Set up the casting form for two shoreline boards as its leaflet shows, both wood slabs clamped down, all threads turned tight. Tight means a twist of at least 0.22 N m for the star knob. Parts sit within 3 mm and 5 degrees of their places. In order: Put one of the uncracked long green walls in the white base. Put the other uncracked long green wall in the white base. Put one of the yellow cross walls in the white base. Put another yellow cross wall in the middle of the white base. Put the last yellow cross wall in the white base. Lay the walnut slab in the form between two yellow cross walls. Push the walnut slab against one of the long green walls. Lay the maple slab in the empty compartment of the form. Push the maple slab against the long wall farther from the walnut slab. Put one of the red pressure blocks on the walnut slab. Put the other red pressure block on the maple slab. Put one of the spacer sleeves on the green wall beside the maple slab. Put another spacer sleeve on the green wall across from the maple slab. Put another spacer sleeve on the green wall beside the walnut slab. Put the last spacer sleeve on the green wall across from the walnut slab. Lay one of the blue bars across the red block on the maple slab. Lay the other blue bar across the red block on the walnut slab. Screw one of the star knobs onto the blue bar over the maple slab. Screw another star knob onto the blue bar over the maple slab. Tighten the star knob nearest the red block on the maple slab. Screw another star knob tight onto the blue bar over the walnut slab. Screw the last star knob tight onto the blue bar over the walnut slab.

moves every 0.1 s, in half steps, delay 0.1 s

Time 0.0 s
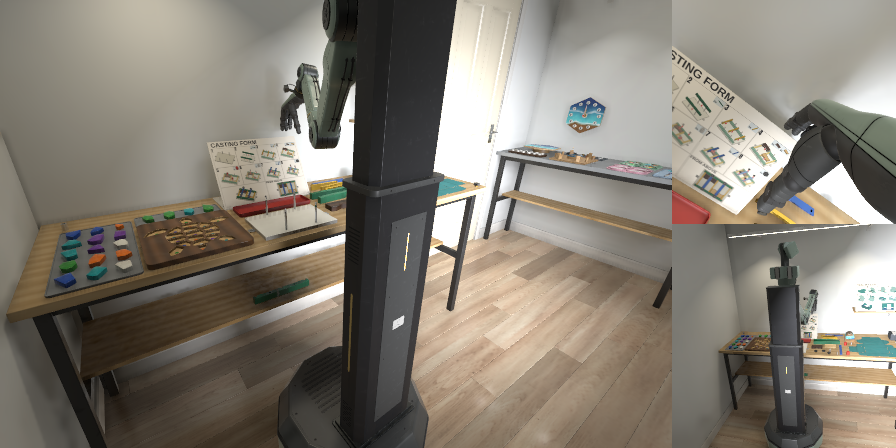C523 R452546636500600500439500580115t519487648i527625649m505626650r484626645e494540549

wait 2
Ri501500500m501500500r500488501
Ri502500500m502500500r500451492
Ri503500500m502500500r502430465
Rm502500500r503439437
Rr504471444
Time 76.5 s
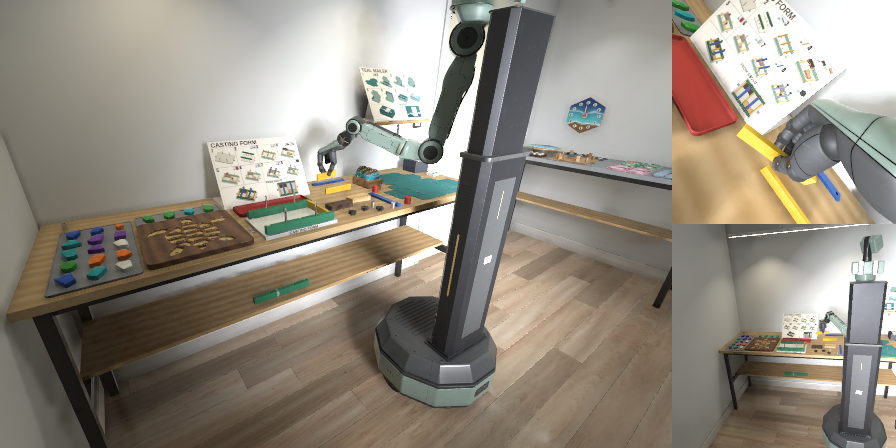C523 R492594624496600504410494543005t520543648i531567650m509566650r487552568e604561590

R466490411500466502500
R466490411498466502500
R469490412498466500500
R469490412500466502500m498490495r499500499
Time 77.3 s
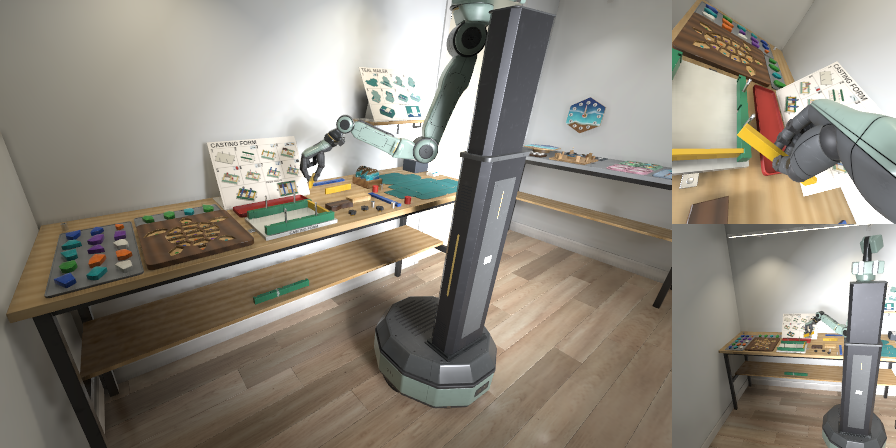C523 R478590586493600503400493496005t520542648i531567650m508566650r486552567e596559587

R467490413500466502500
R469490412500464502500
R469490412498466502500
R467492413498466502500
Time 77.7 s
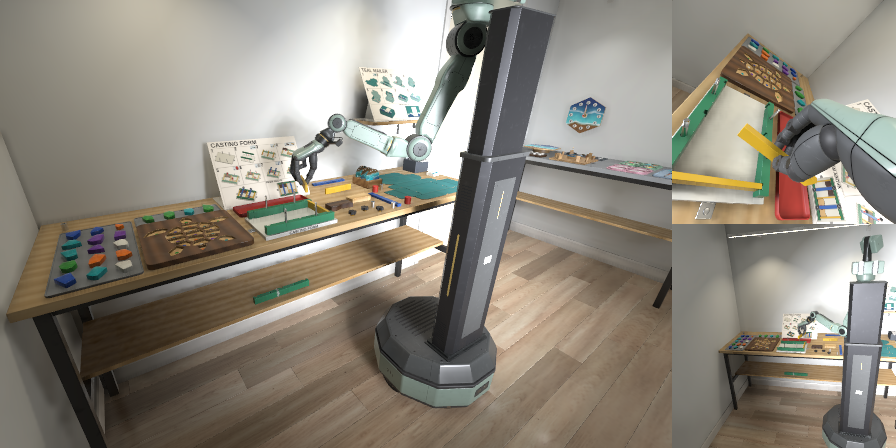C523 R470588564491600501406492466005t520542648i531567650m507566650r486552567e585555583

R467502413498466502500
R467516417498468502500
R474542430498472500500
R480564451498480500500
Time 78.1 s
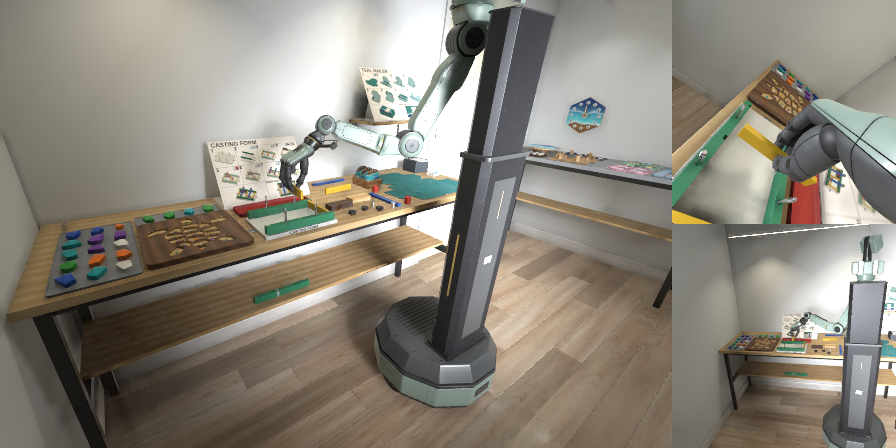C523 R464590547490599499416491446005t520542648i531567650m507566650r486552567e578552580

R489562474498490502500
R497546493498496502500
R500524502t500516495
R500510502
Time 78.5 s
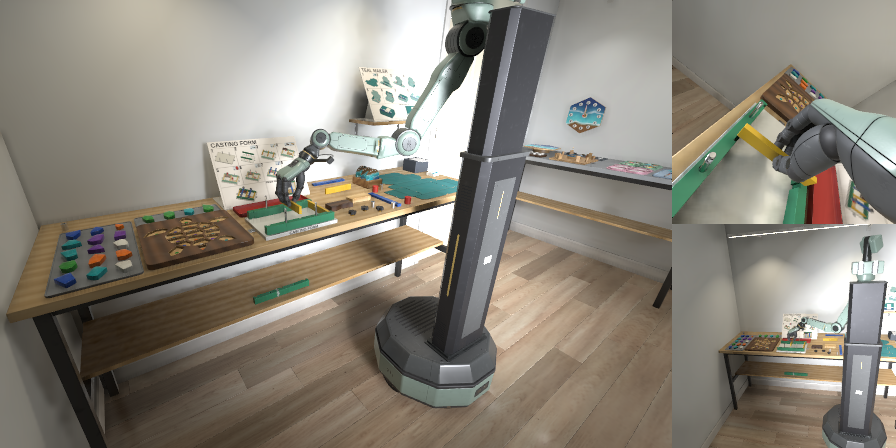C523 R462602542490599498420491440005t520542648i531567650m507566650r486552567e574550578

hold
hold
hold
R500500502
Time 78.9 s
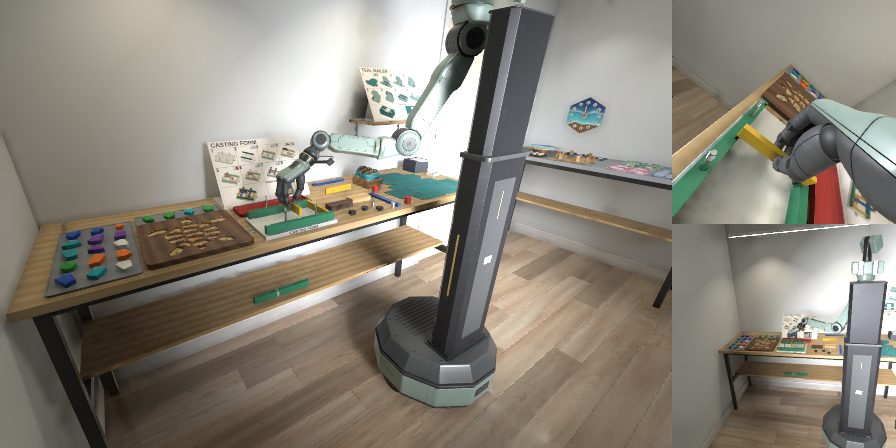C523 R462603542489599498420490440005t520542648i531566650m507566650r486552567e574550578

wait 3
R500502500502500498500
R500506500503498495500
R500510500
R500512500500500500500
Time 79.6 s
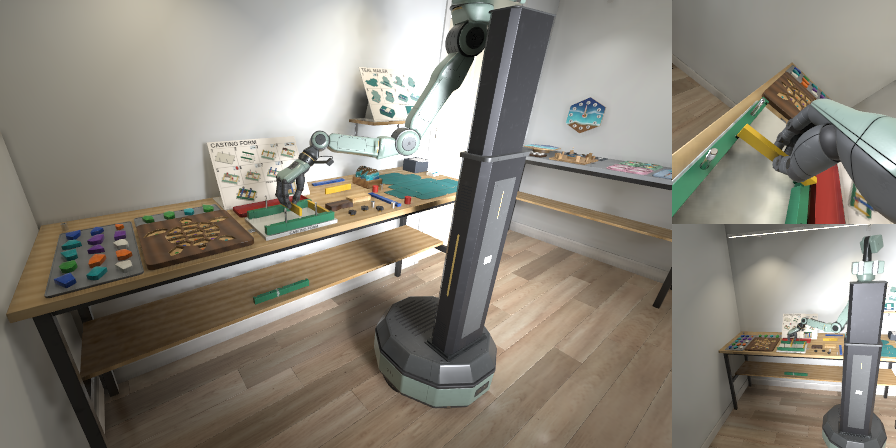C523 R462604542491600499421492440005t520542648i531566650m507566650r486552567e573550578

R502508502
hold
R500502500
R498504498
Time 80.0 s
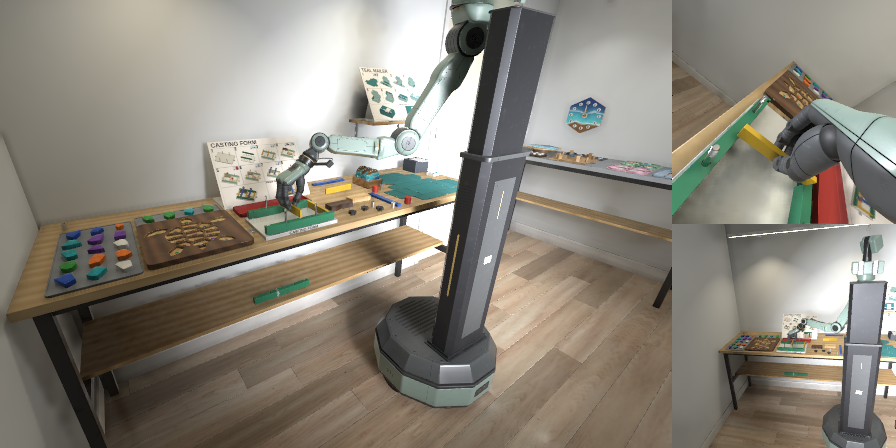C523 R462606542491600499421492440005t519542649i531566650m507566650r486552567e573550578

R498504498
R500504500
hold
hold
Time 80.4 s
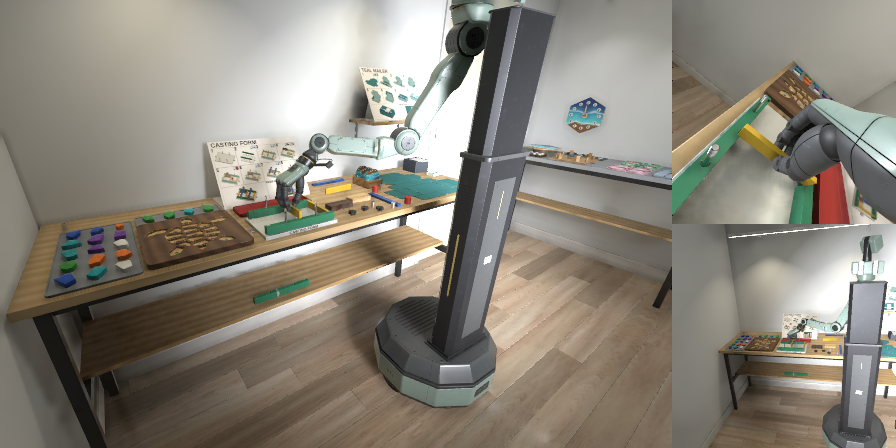C523 R462607542491600499421492440005t520542649i531566650m507566650r486552567e573549578

hold
R500496500504500499500
R500494498506500499500
R498494500
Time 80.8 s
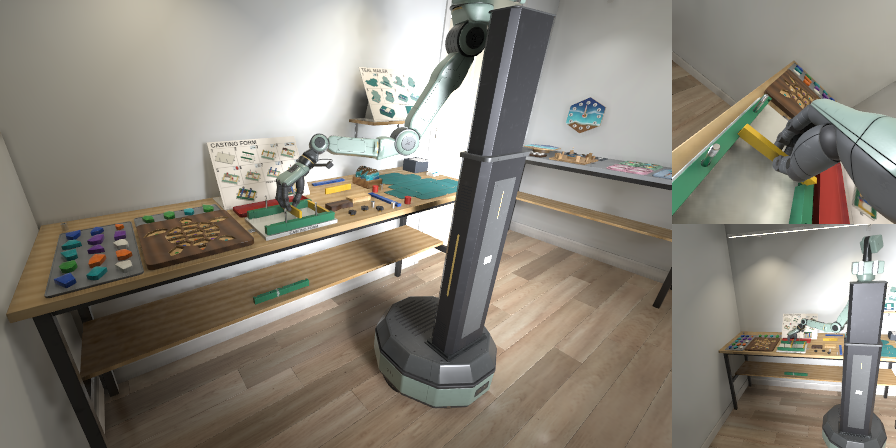C523 R462607542491600500420493440005t520542649i531566650m507566650r486552567e573549578

hold
R498500500
R498500498
Rm500490494
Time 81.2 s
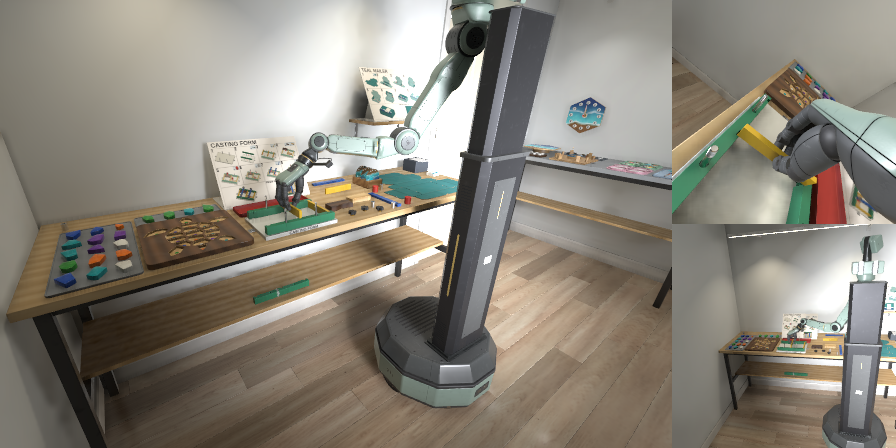C523 R461606542492600501420494440005t520542649i531566650m507566650r486552567e572549577

R502498498
hold
R502500498
R502500500
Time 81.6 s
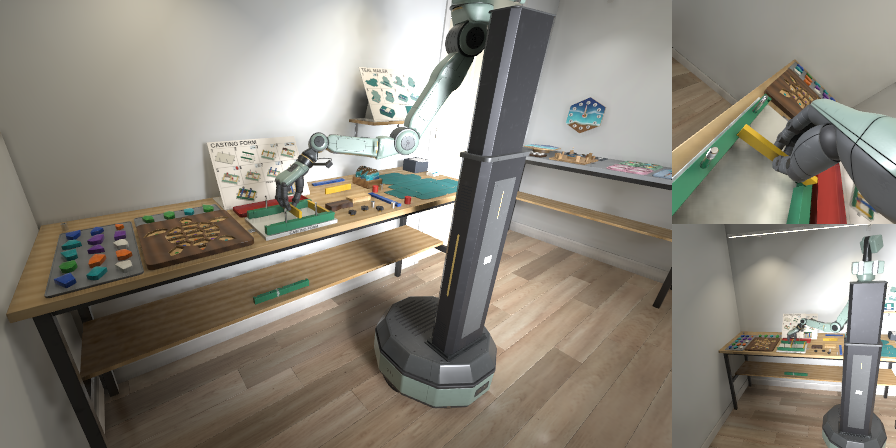C523 R461606542492600501420494440005t520542649i531566650m509565649r486552567e572549577

R504500501
R503500504
hold
hold
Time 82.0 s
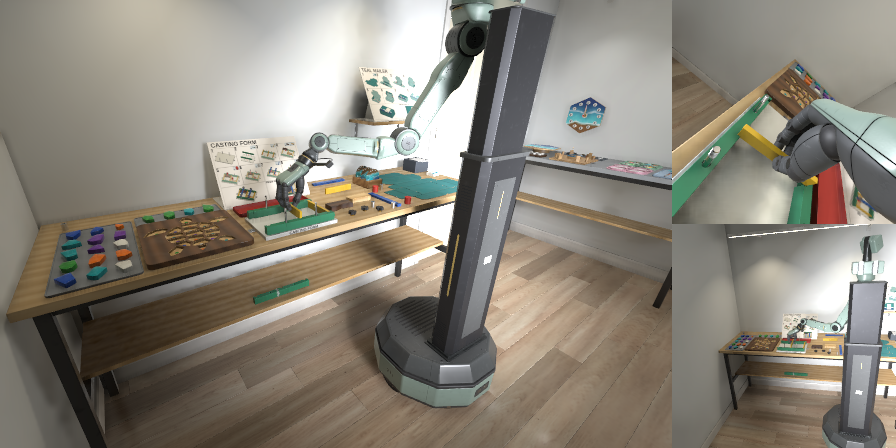C523 R462606542492600501420494440005t520542649i531566650m509565649r486552567e573549577

R498500502
hold
R498498500
hold
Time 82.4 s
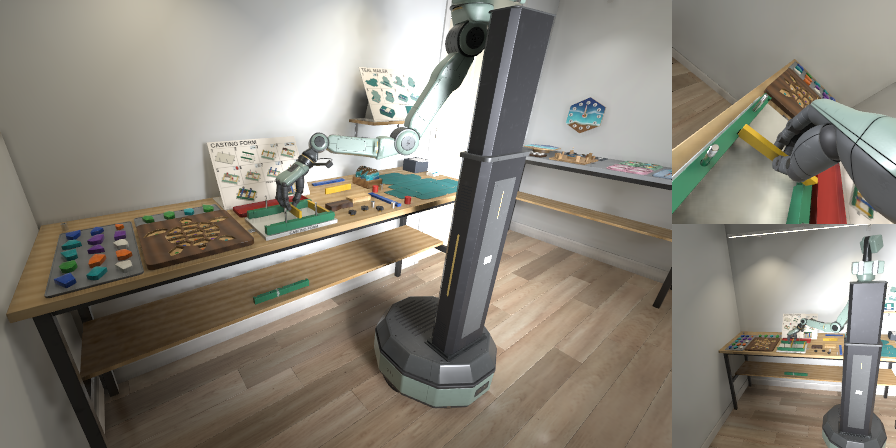C523 R462606542492600501420494440005t520542649i531566650m509565649r486552567e572549577

R502500498
R502504498
R500508500
hold
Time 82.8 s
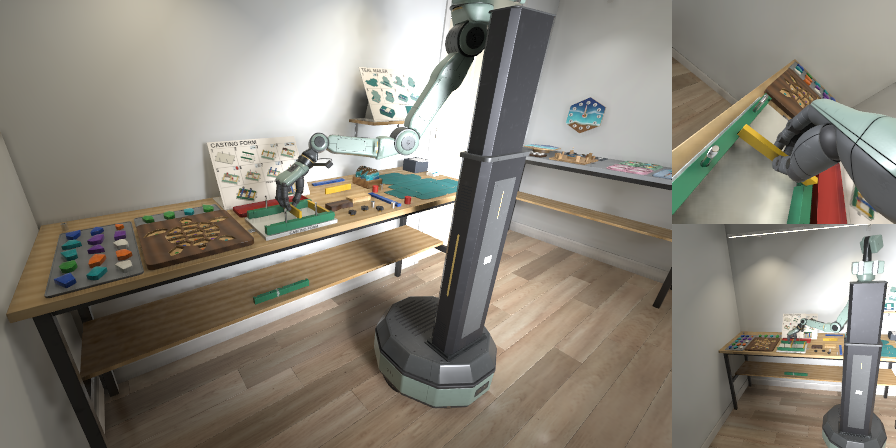C523 R462607542492600501420494440005t520542649i531566650m509565649r486552567e572549577

hold
hold
R500514498501502494500
R498528498502502489500
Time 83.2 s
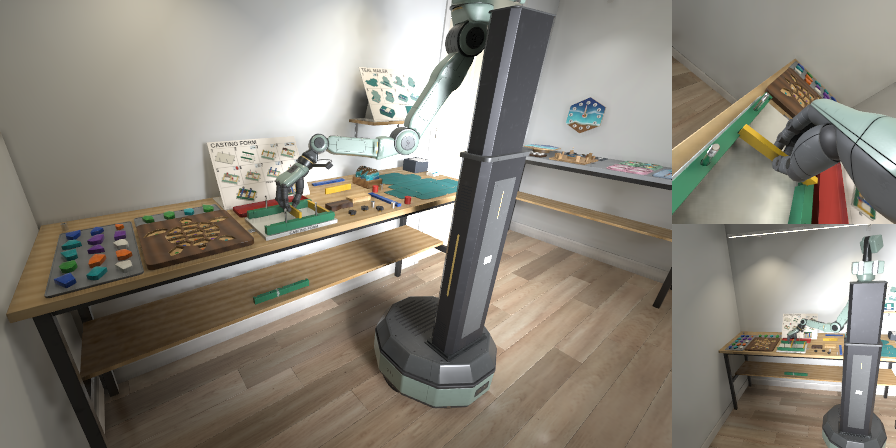C523 R462608542492600501420495440005t520542649i531566650m509565649r486552567e571548577

R498526500
R498518500
R500510500500500500500
R502504500
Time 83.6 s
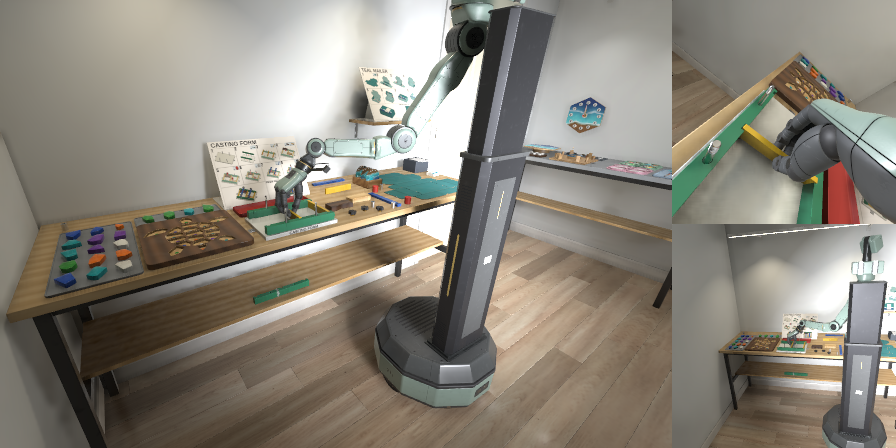C523 R461613542497600502420499440005t520542649i531566650m509565649r486552567e569547577

hold
hold
R500502500t500509498i499496499m499495498
R500500502t500501500i500500501m500499500
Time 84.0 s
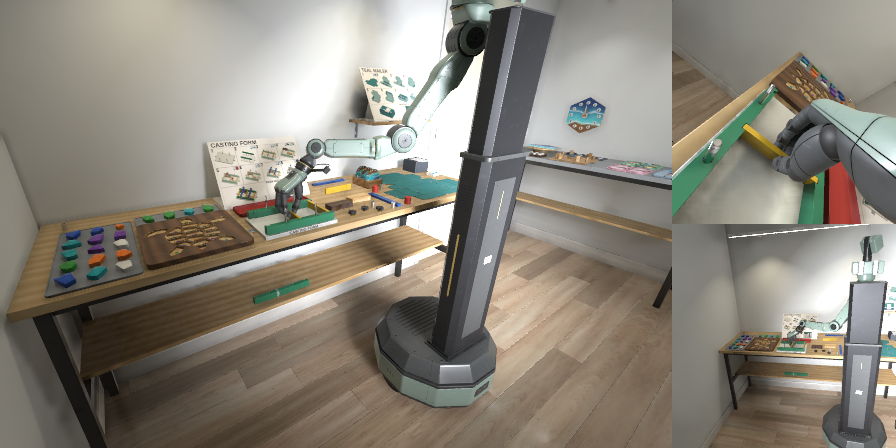C523 R461613542496600502420499440005t520542649i531566650m509565649r486552567e569547577

Rt500499500i500501500m500501500
hold
Rt500499499i500501499m500501499
R500500500i500501500m500501500
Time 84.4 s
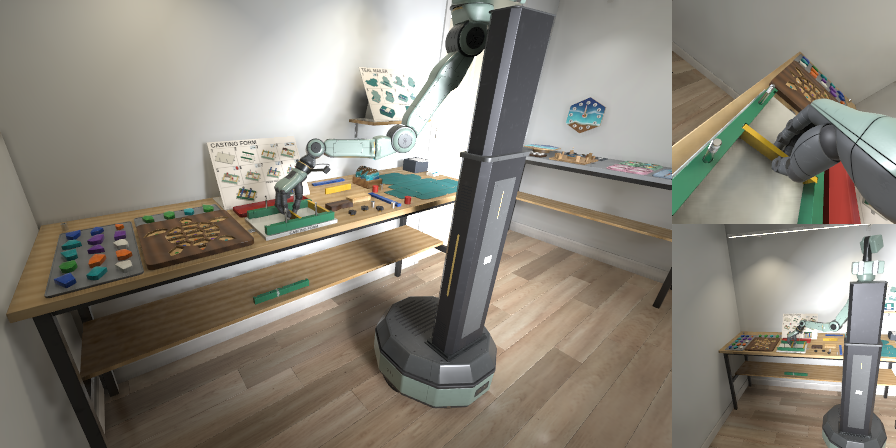C523 R461613542497600502420499440008t520540649i531567650m509567649r486552567e569547577

Rt500495500i500506500m500506500r500500501
R500494500t500492500i500510500m500511500r500498506
R500476500t500490500i500512500m500513500r501497508
R500456502t500494500i500509500m500509501r501497508
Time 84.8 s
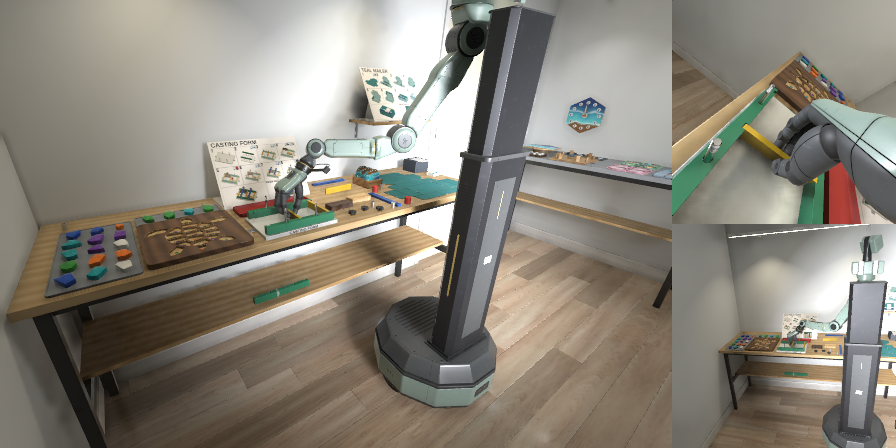C523 R461613542497600502420499440018t520536649i531573650m509572649r486551569e569547577

R503428507500504500500t500498500r501499506
R510412520500508500500r500500504
R521422545500518498500r500500503
R531446567500530498500
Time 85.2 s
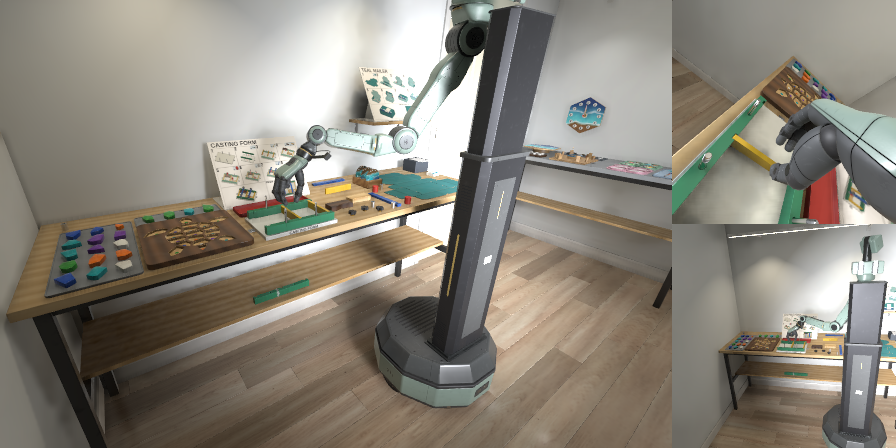C523 R462598544496600502418498443032t520530649i531582650m509581650r487548578e571548577

R536472581498534500500
R539494584498536500500
R539504584500536498500
R538506582500536498500
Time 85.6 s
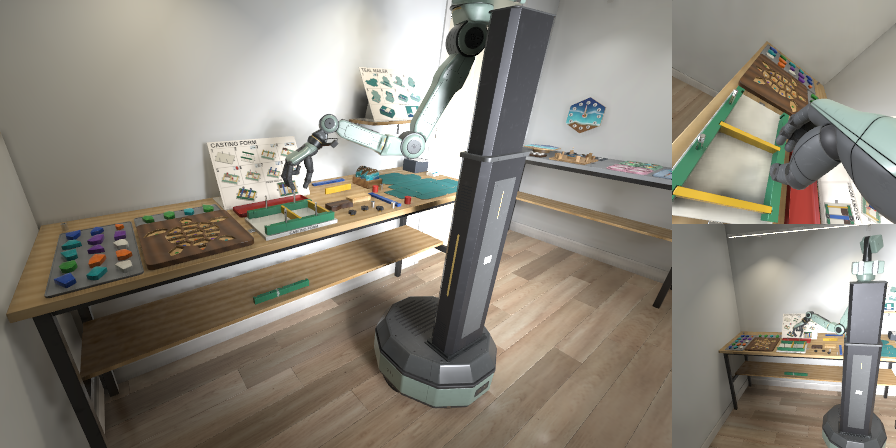C523 R470590561496600502407497465032t520530649i531582650m509581650r487548579e582554582

R537508584500536500500
R537510586502536500500
R539508584502538500500
R539508584500538500500
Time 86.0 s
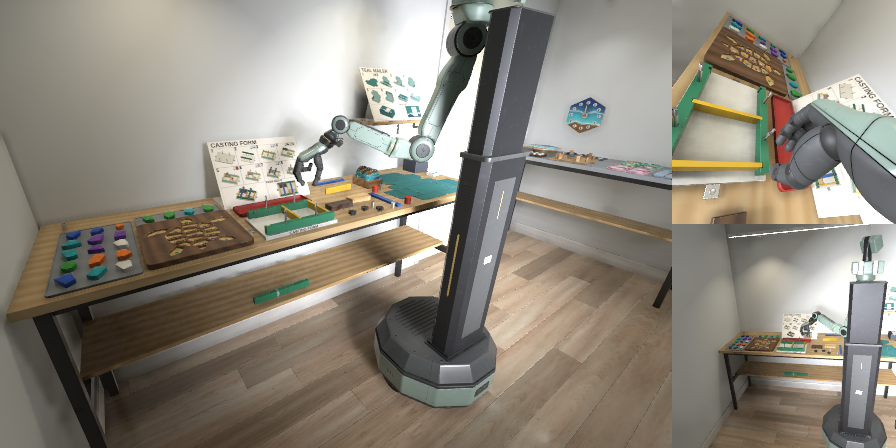C523 R478592579497600502400497491032t520530649i531582650m509581650r487548579e593558585

R539508584500536500500
R539508584500536500500
R539508584502536500500
R539508584502536500500
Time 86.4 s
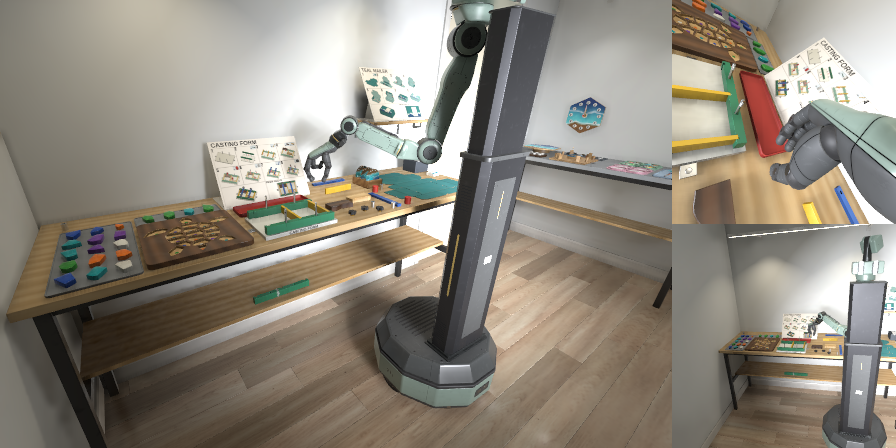C523 R487593597497600502402496520032t520530649i531582650m509581650r487548579e602560587

R539508584500536500500
R539508584500536500500
R539508584502538500500
R537508584502538500500
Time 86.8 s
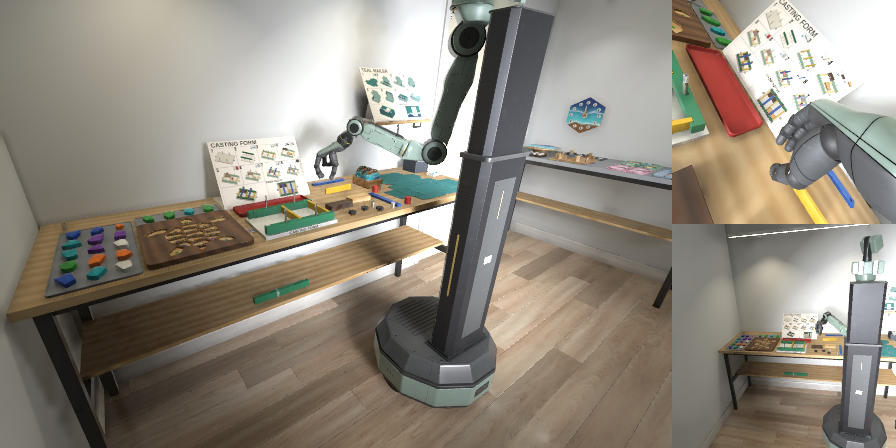C523 R495595616497600502411496546032t520530649i531582650m509581650r487548579e607561588

R537510583502536500500
R538516582502536500500
R538532578502534500500
R532546571502530500500
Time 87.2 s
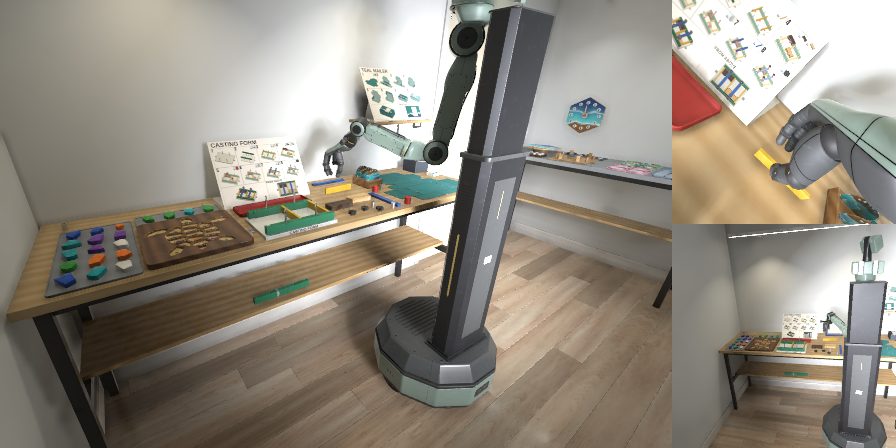C523 R504597635497600503427496569032t520530649i531582650m509581650r487548579e610561589

R521550547502520502500
R510544520502510502500
R503528506
hold
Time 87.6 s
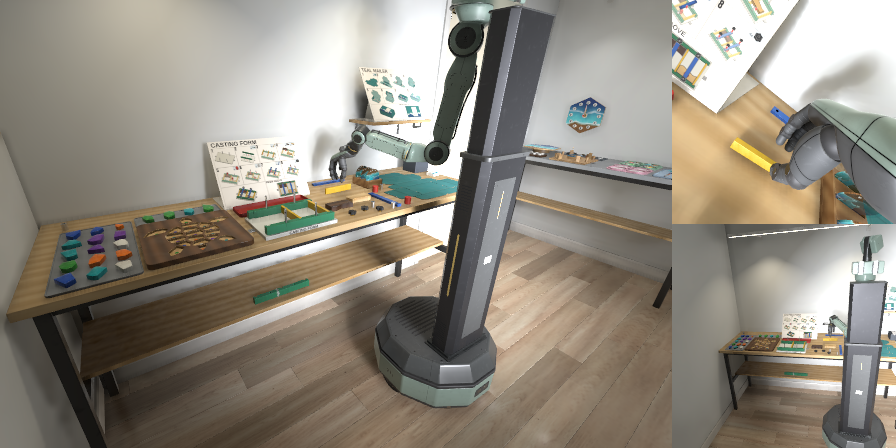C523 R509607645497600504439495579032t520530649i531582650m509581650r487548579e611562590

R500504500
hold
hold
hold
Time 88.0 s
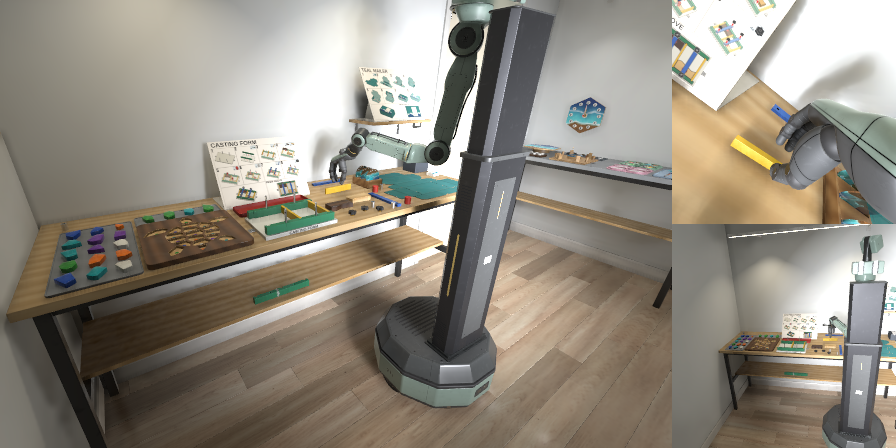C523 R509608645497600504439495579032t520530649i531582650m509581650r487548579e612562590

R500498500
Re496506501
Re496512501
Re496518503
Re494524503
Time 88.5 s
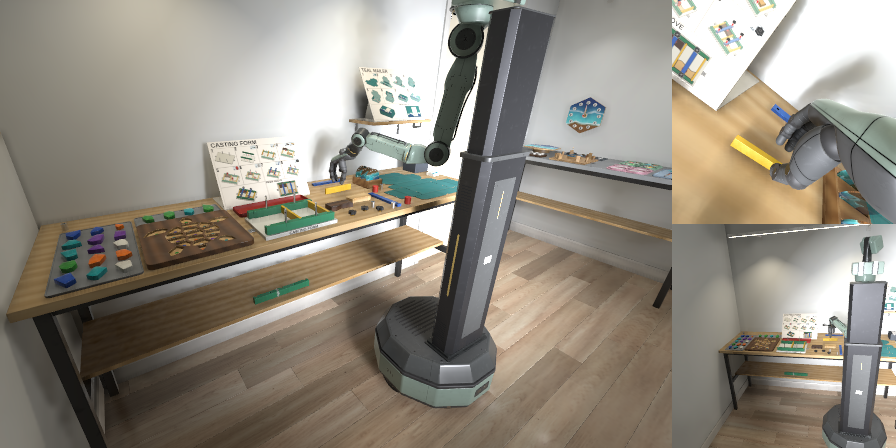C523 R509608645497600504439495579032t520530649i531582650m509581650r487548579e611564590

R500498500e493530503
Re493534503
Re491536504
Re489538504
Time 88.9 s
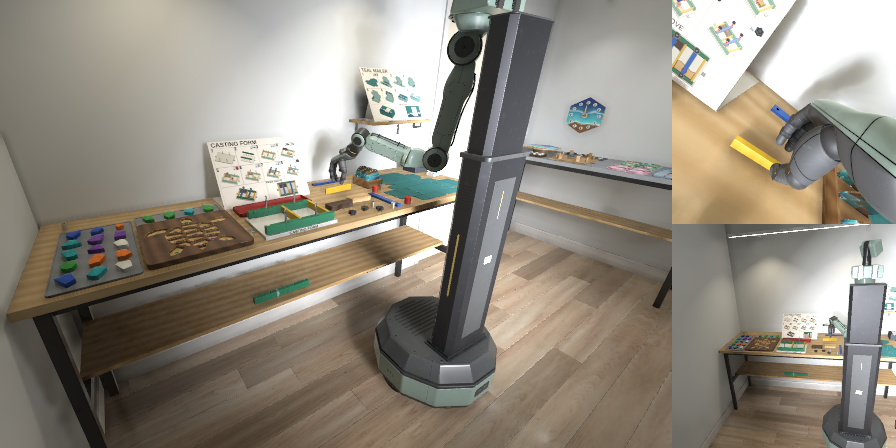C523 R509608645497600504439495579032t520530649i531582650m509581650r487548579e610569590

Re489538504
Re487538505
Re485538507
Re485536507
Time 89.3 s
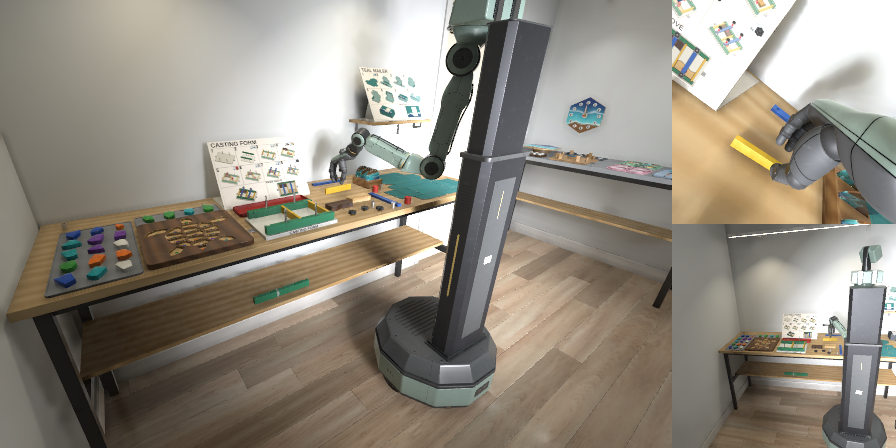C523 R509608645497600504439495579032t520530649i531582650m509581650r487548579e608578591

Re485532507
Re487528505
Re489524504
R500502500e491520504
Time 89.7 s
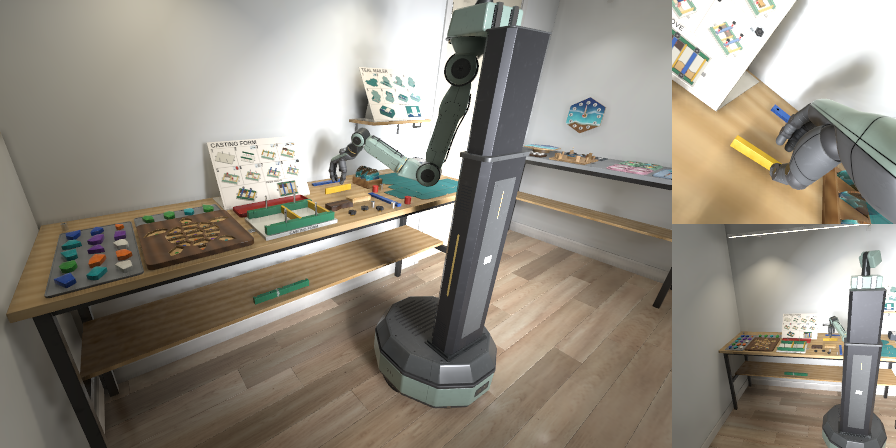C523 R509608645497600504439495579032t520530649i531582650m509581650r487548579e606586592

Re493514503
hold
hold
hold
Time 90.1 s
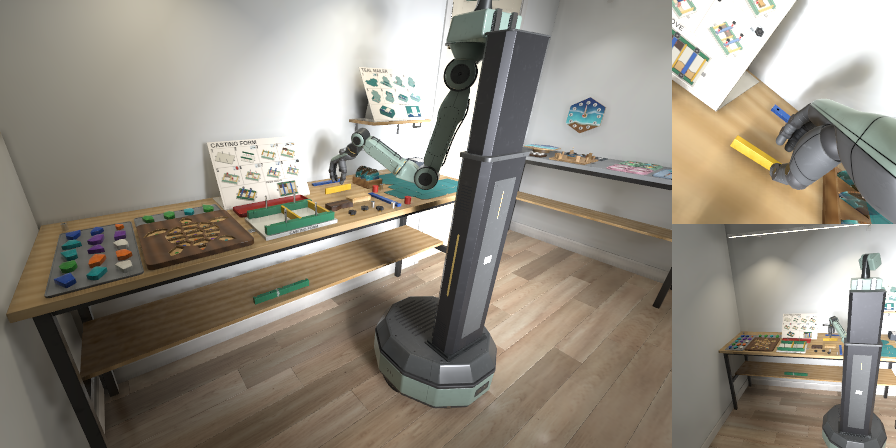C523 R508608645497600504439495579032t520530649i531582650m509581650r487548579e604589592

hold
R502516500t500502500i500498500m500497500
R502528498498502498500t500505500i500495500m500495500
R502530498m500495500
R500524498t500504500i500495500m500495500
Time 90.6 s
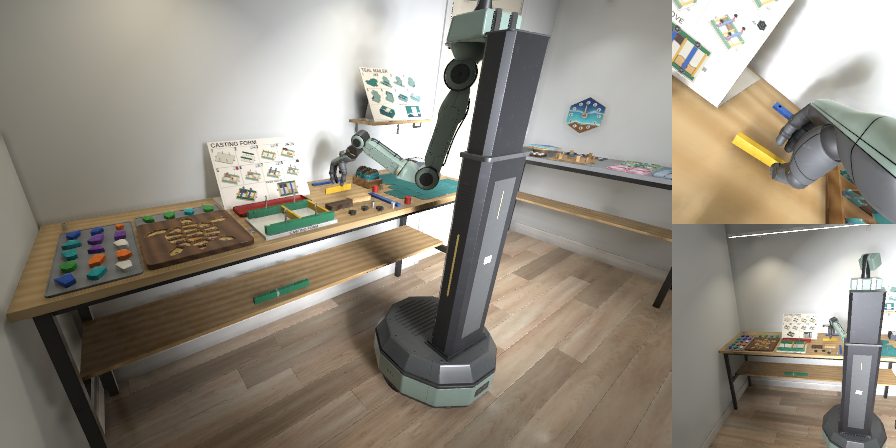C523 R509611645498600503440496580028t520532649i531580650m509579650r487548579e605589592

R500520500t500504500i500495500m500495500
R500514500i500495500m500495500
R500510500t500504500i500495500m500494500
R500506500t499504500i500495500m500494500
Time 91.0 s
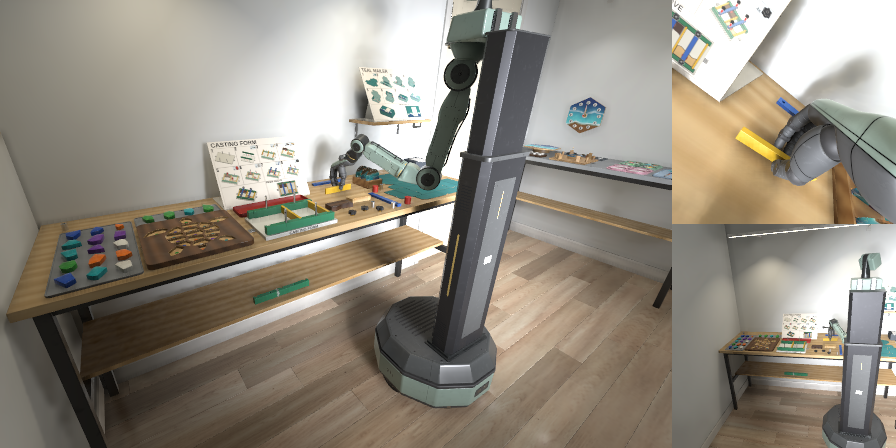C523 R509616645498600503440496580016t520537649i531573650m509572650r487548579e607589591

Rt499504500i500495500m500494500
Rt500504500i500495500m500494500
Rt500499500i500495500m500499499
R502502500i500494500
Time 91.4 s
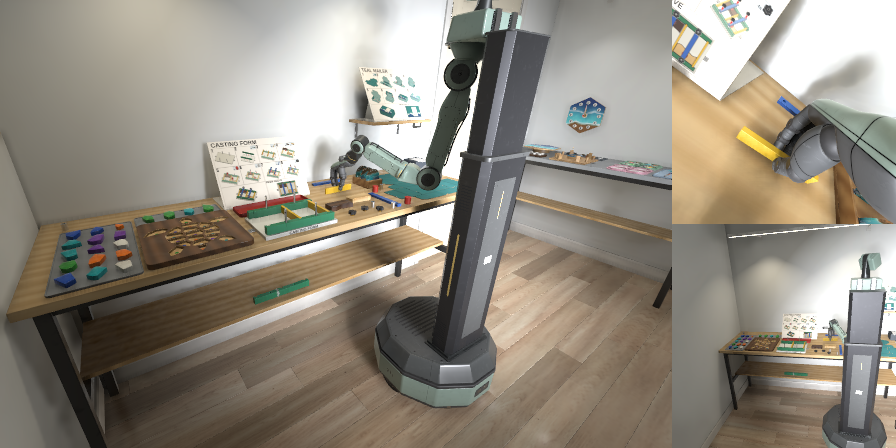C523 R509616645498600503440496580008t519540649i531568650m509567651r487548579e607589591

Rt500506498i499498499m499496498
R500498500t501515496i498497498m499493498r500501497
R500478500t502521494i498495497m499490497r500500496
R498454498t502520494i498492497m499491496
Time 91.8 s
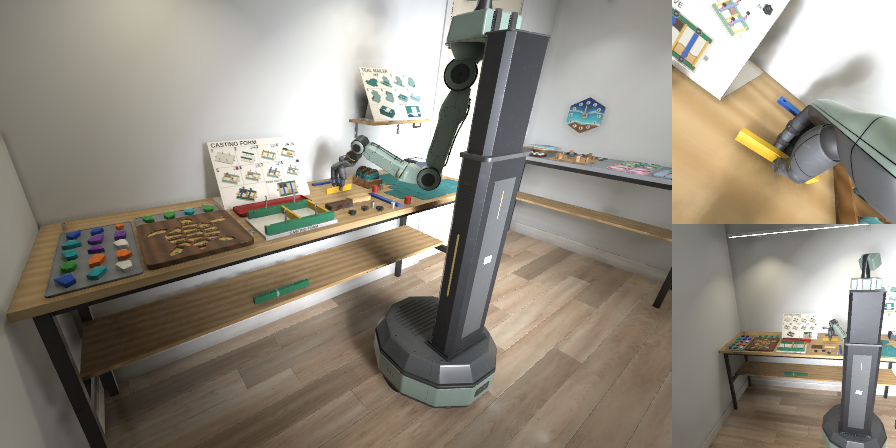C523 R509616645498600503440496580006t519540649i531566650m508565650r487548579e607589591

R494426491500498500500m499490495r500500497
R488408480500492500500r500500497
R473416456500484500500t501518494r500500497
R459434435500476500500i499491496r500501497
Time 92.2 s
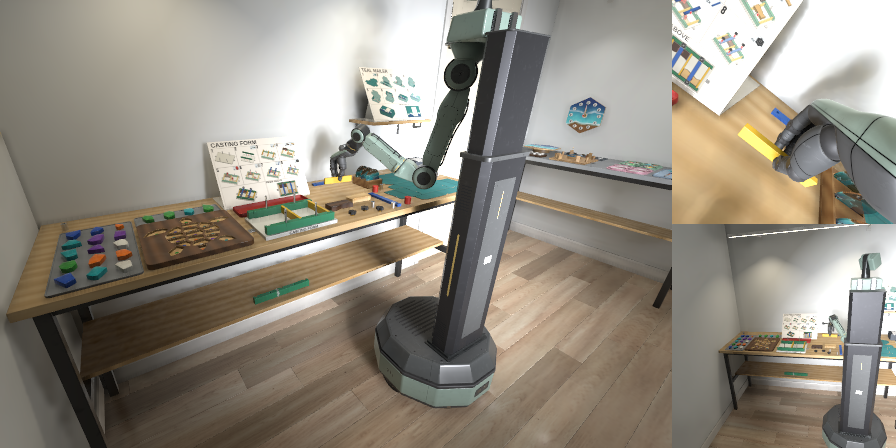C523 R508602643497600503438496578005t520542649i530567650m508565650r487549574e601588593

R449460418500470498500r500501497
R445482409500468498500
R445492409498466500500i498492497r500501497
R445494407498464500500
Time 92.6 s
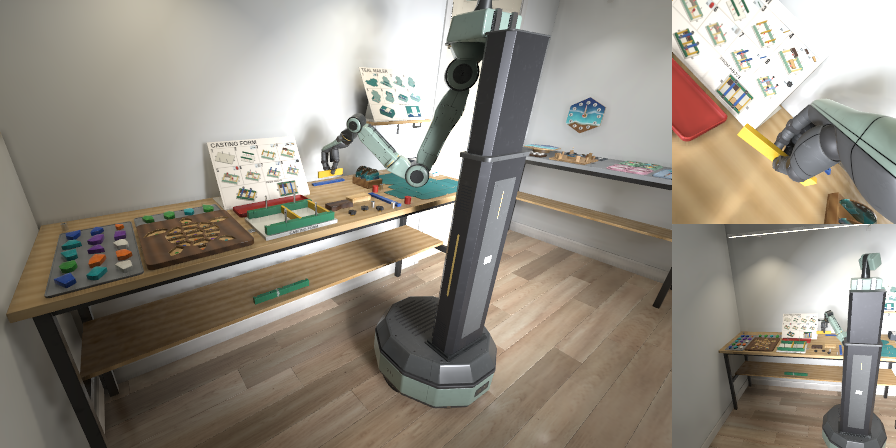C523 R497592626497600503423496564004t520542649i531566650m508565650r487549571e593586592

R443494407498466500500
R443494407498466500500r499502499
R443494407498466502500
R443496407498466502500
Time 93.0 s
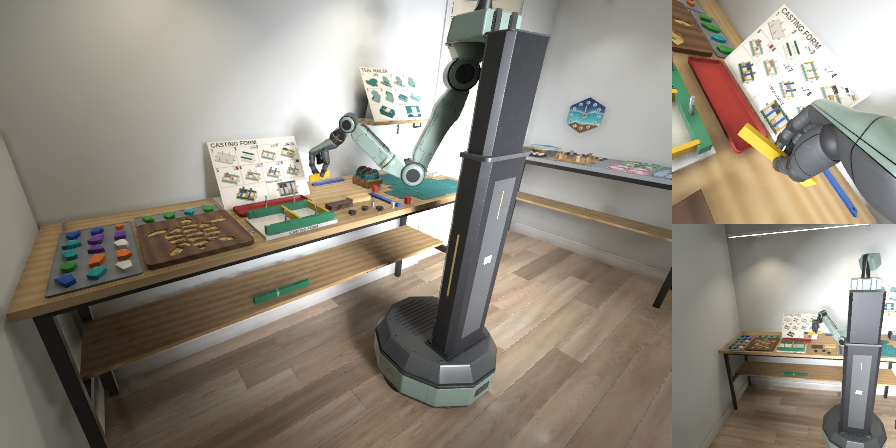C523 R483590602497600502408496538005t520542649i531566650m508565650r486551568e584583588

R445494409498466500500
R445494409498466500500
R443494407498464502500
R443494405498464502500
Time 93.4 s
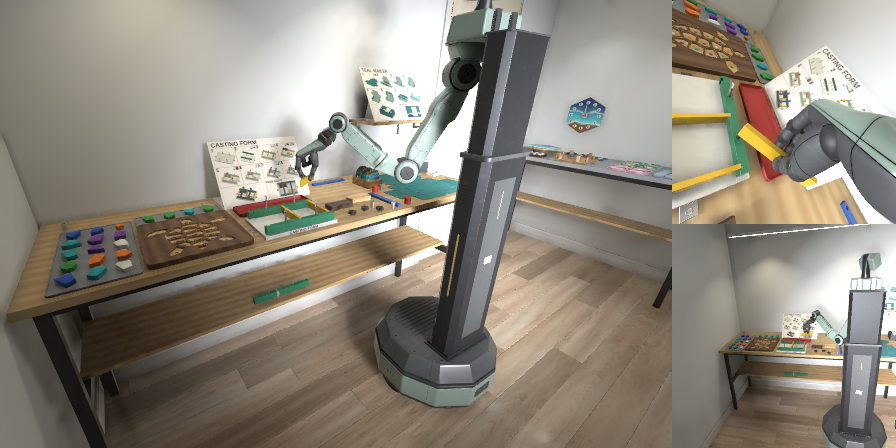C523 R473589584497600501401497516005t520542649i531566650m508565650r486552568e577580585

R443494407498466502500
R444494409498466502500
R443494407498466500500
R443494407498466500500
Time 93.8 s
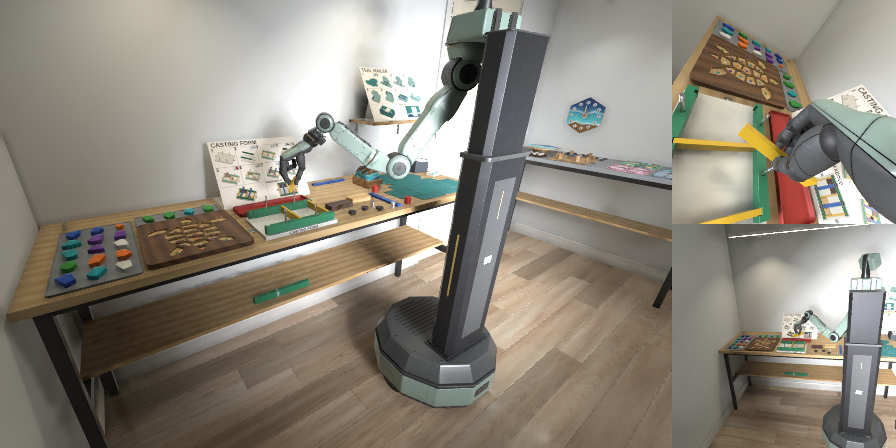C523 R460588563496600500401496489005t520542649i531566650m508565650r486552568e566574579

R443494407498466502500
R444496409498466502500
R446502411498468502500t500517494m499489494
R447512415498470502500
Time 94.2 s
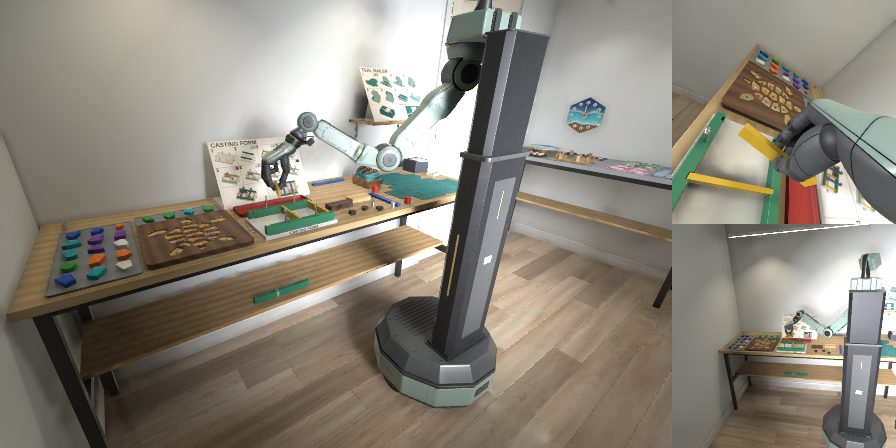C523 R448587542497600499407497463005t520542649i531566650m508565650r486552568e554563573

R456536429498474502500
R467562447498480502500
R479566467496488503500
R491554487496494503500
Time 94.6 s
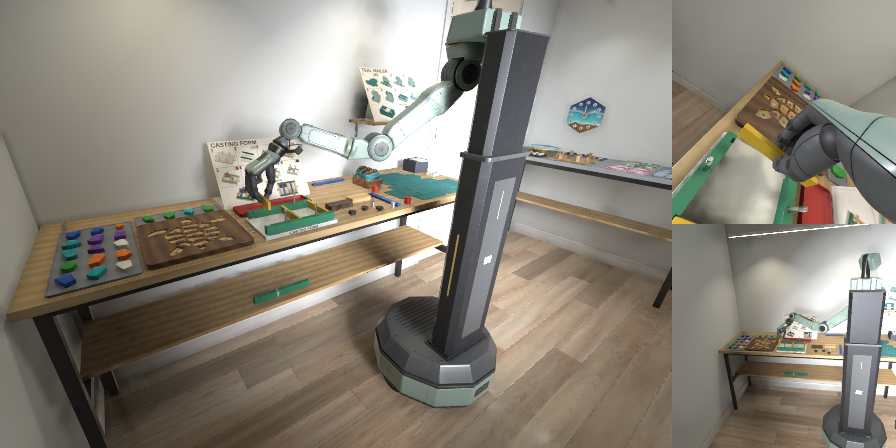C523 R438595526497600499416497446005t519542648i531566650m508565650r486552568e545553567

R498534498
R500516502
hold
hold
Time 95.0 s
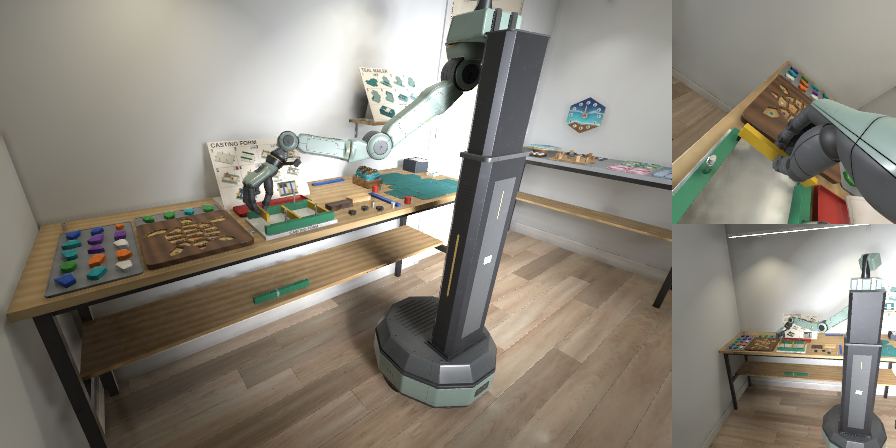C523 R437603524497600498418496443005t519542648i531566650m508565650r486552568e544552567

R498500500
hold
hold
hold
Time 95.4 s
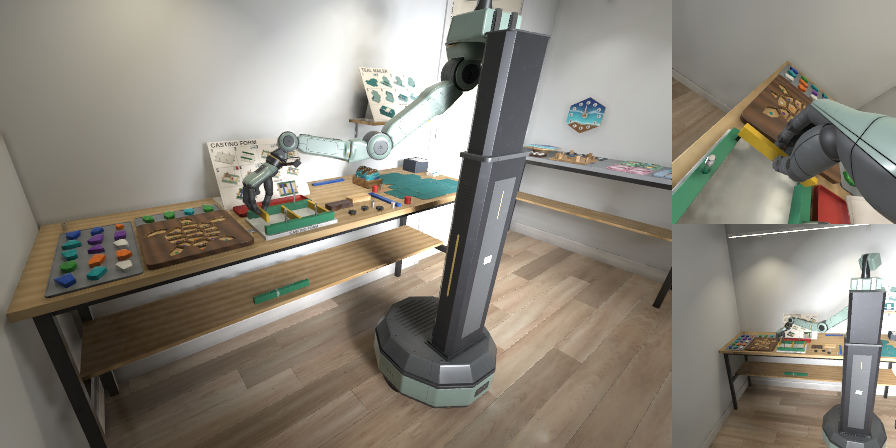C523 R436603524496600497418496443005t519542648i531566650m508565650r486552568e544552567

R500502500505496503500
R500502500507494507500
R502502500505494505500
R500502500503494504500
